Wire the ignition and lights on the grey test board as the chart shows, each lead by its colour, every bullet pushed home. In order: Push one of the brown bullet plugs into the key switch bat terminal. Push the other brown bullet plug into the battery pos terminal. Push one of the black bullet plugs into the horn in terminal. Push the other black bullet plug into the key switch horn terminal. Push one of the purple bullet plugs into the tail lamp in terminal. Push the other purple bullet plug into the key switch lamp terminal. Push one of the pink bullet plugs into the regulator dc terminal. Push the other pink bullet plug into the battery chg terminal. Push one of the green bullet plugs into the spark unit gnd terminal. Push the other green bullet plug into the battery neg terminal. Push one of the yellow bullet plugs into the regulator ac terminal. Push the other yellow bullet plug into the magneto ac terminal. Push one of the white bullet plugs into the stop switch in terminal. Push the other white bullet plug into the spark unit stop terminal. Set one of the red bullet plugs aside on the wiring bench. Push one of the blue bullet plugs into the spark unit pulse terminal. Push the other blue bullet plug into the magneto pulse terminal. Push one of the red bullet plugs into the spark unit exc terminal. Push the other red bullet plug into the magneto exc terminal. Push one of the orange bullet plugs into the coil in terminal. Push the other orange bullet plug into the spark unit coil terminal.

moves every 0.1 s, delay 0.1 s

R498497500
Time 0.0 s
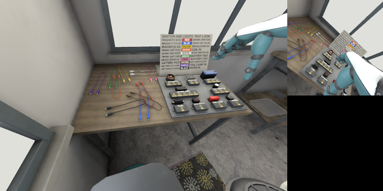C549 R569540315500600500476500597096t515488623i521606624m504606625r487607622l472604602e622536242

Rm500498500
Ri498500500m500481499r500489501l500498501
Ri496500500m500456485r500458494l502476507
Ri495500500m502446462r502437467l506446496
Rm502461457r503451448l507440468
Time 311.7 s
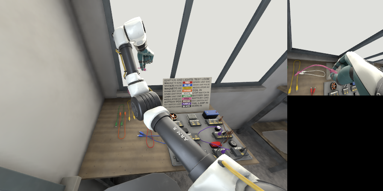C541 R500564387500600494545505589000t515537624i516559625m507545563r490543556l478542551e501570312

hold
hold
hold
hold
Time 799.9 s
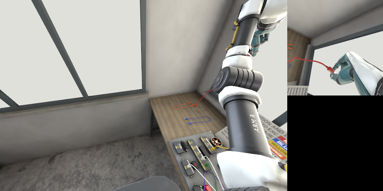C540 R640540375541590484536500593001t515536624i516558626m507545562r490543556l478541551e571545313

hold
hold
Rt502509497i501491497
hold
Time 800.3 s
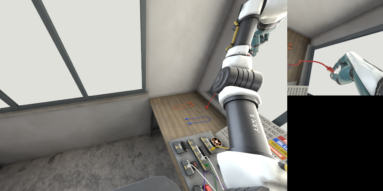C540 R640540375541590484536500593001t515536624i516558626m507545562r490543556l478541551e571545313

hold
hold
hold
hold
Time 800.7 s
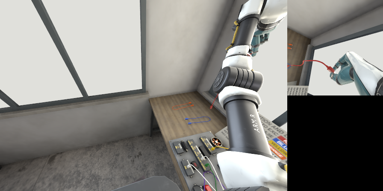C540 R640540375541590484536500593001t516536624i516558626m507545562r490543556l478541551e571545313

hold
hold
hold
hold
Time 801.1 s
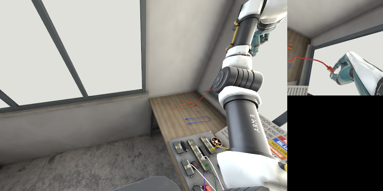C540 R640540375541590484536500593001t516536624i516558626m507545562r490543556l478541551e571545313

hold
R495502496t500509497
R492503497501499500500
R486503499501497500500
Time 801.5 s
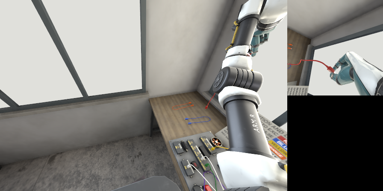C540 R639540376541590484536500593001t516536624i516558626m507545562r490543556l478541551e571545313

R482504500500496500500
R477505502500495500500
R472506504500495500500
R467506506500494500500
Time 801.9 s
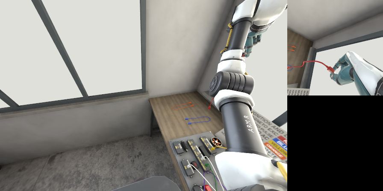C540 R632541378542590487530500595001t516536624i516558626m507545562r490543556l478541551e569549314

R462507508500492499500
R457508510500490499500
R452510512500489500500
R448510514500489500500
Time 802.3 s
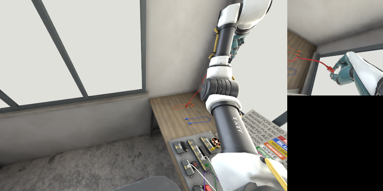C540 R618544383544589492519500598001t516536624i516558626m507545562r490543556l478541551e565557316

R445511515500488500500
R442512515500487499500
R443511515500487499500
R443512515500487500500t500509497
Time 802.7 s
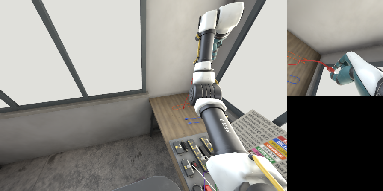C540 R597549390545589499503500600001t516536624i516558626m507545562r490543556l478541551e556563319

R443511515500488500500
R443512515500488500500
R443511515500487499500
R445511515500487499500
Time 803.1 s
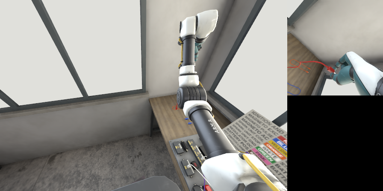C540 R575553398545589507486500599001t515536624i516558626m507545562r490543556l478541551e544567321

R450510513501489499500
R455509512501490500500
R459508510501491500500
R465506508500492500500
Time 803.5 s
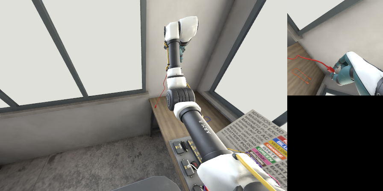C540 R557557405544589514471500596001t515536624i516558626m507545562r490543556l478541551e533569321

R469506507500493500500
R475505505500494500500
R480504504501495500500
R486503502
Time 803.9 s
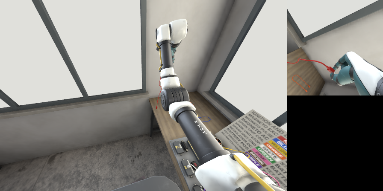C540 R546559408543589517463500593001t515536624i516558626m507545562r490543556l478541551e527569320

R490502501500498500500
hold
R497500498
hold
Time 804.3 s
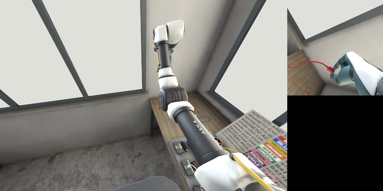C540 R542560410543589519461500592001t515536624i516558626m507545562r490543556l478541551e525568320

hold
hold
hold
B502499499
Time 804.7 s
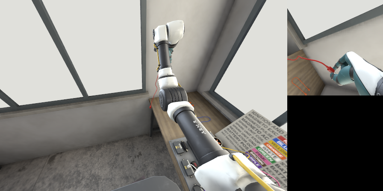C540 R542560410543589519461500592001t515536624i516558626m507545562r490543556l478541551e525569320

B509497496
B518493491
B528489487
B534486484
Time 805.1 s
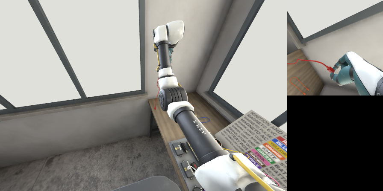C540 R543559410543588519461499592001t515536624i516558626m507545562r490543556l478541551e525569320

B538485482
B538485482
B535486483
B530489486
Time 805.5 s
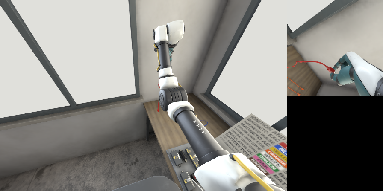C540 R542560409542589518461500592001t515536624i516558626m507545562r490543556l478541551e524568318

B522492489
B512495494
hold
hold
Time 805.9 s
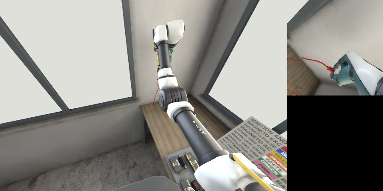C540 R542560409542589518461500592001t515536624i516558626m507545562r490543556l478541551e524569319

hold
hold
hold
hold
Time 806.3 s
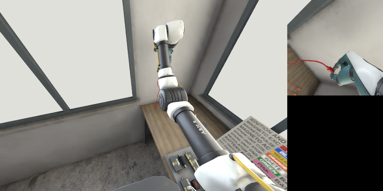C540 R542560410543589519461500592001t515536624i516558626m507545562r490543556l478541551e525569320

hold
hold
hold
hold
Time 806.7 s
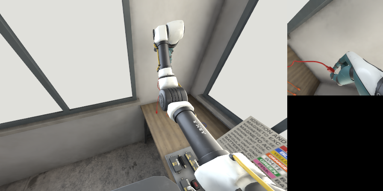C540 R542560409543589519461500592001t515536624i516558626m507545562r490543556l478541551e525569320

hold
R500500497
hold
R499500497
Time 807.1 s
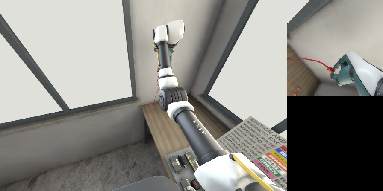C540 R543560409543589519461500592001t515536624i516558626m507545562r490543556l478541551e525569320

hold
hold
hold
hold
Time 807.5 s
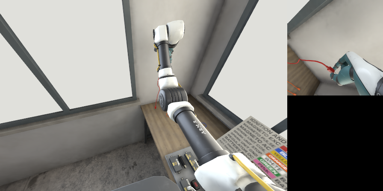C540 R543560409543589519461500592001t515536624i516558626m507545562r490543556l478541551e525569320

hold
hold
hold
R499503498
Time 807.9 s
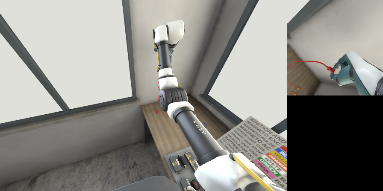C540 R543560409543589519461500592001t515536624i516558626m507545562r490543556l478541551e525569320

R499506497
R499511497501500499500
R498515497501500498500
R498522498501500498500
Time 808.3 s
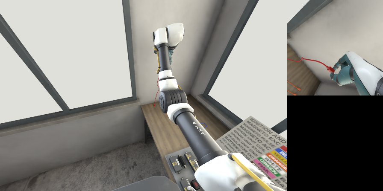C540 R543563409543588519461499592001t515536624i516558626m507545562r490543556l478541551e525571320

R498527497501500497500
R499529497501500497500
R498529496501500497500
R498529494501500497500
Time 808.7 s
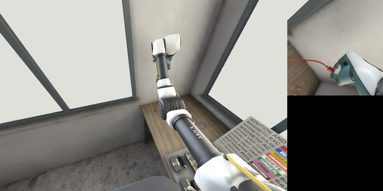C540 R543573409546586520461500592001t515536624i516558626m507545562r490543556l478541551e525580318

R499527492501500497500
R500524489
R500524485500500498500
R501524480501500498500
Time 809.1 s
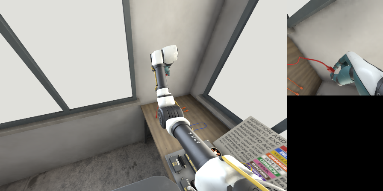C540 R543583406549585521461500592001t515536624i516558626m507545562r490543556l478541551e525590314

R502524475
R505525470501500498500
R507527466t500510497i501490497
R508531463500500498500t500509497i501491497
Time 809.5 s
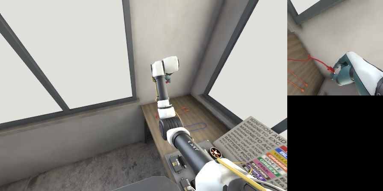C540 R545593397551583522461499592001t515536624i516558626m507545562r490543556l478541551e527603308

R508532463500500498500t501510497i502490497
R509536464500500498500t501512496i502488496
R510539466500501498500t501513495i502486495
R511543468500501498500t501515495i502484495
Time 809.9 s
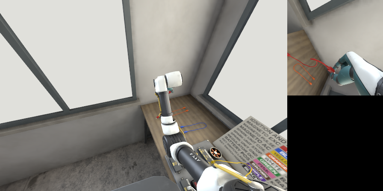C540 R549606383553582523461500592000t515536624i516558626m507545562r490543556l478541551e531618296

R512544472501502498500t501513496i502486495
R513547475t501511497i502488496
R514547479500502499500t501508498i502491497
R515546485500501499500
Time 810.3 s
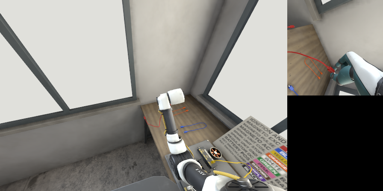C540 R554624373555581522463500593001t515536624i516558626m507545562r490543556l478541551e539631279

R515547490500501499500t501509497
R517548496i501491497
R518546501
R519544505
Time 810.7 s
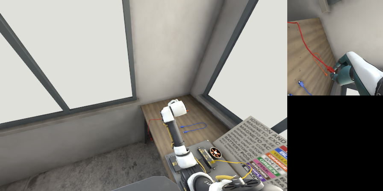C540 R561642370556580521464500593001t515536624i516558626m507545562r490543556l478541551e548636267

R519542507t501510497i502490497
R519540509t500509497i501491497
R519537509t501511497i501489496
R518533510t501513496i501487495
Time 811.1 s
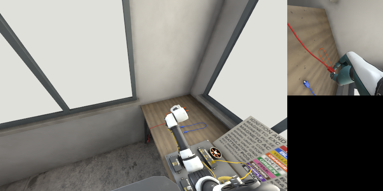C540 R569659373556580521464501593001t515536624i516558626m507545562r490543556l478541551e556636262

R518531510t502514495i503485495
R517528510t501512496i502487496
R516525510t501514495i502486495
R513523508t501512496i502487495
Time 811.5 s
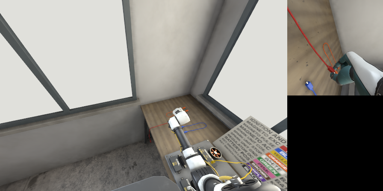C540 R577671378556580521464500593000t516537624i516558626m507545562r490543556l478541551e559634264

R511522506t500508498i501491497
R507519503
R504517501500500499500
R501513500
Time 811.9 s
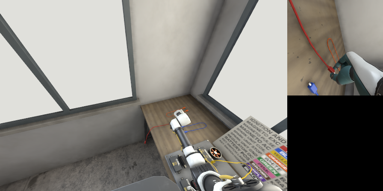C540 R581679380556580521464500593001t515536624i516558626m507545562r490543556l478541551e559633267

R499511499
R499507498
R498504498
R499502498
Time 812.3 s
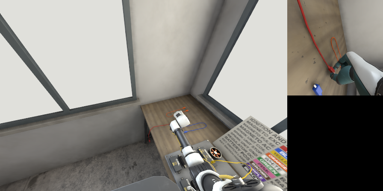C540 R581683381556580521464501593001t515536624i516558626m507545562r490543556l478541551e558633268

hold
hold
hold
hold
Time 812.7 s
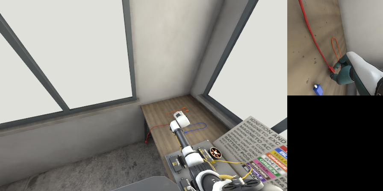C540 R581683381556580521464501593001t515536624i516558626m507545562r490543556l478541551e558633268

hold
hold
R500497499
R501493499
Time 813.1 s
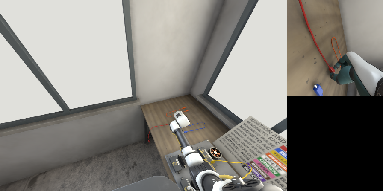C540 R581683381556580521464501593001t515536624i516558626m507545562r490543556l478541551e558633268

R502486499
R504480500
R506473501501499500500
R508469501
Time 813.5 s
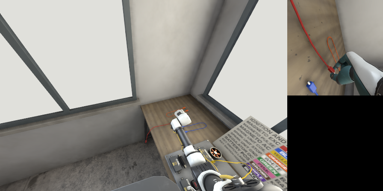C540 R583678381556580521464501593001t515536624i516558626m507545562r490543556l478541551e560633268

R509466501
R510466502
R511467502
R511468502
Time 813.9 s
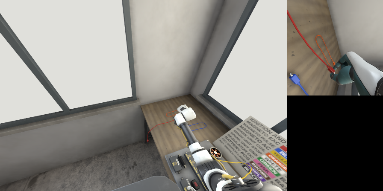C540 R587665382556580522463500593001t515536624i516558626m507545562r490543556l478541551e566630268

R512470502
R513471503
R513473503
R513472503
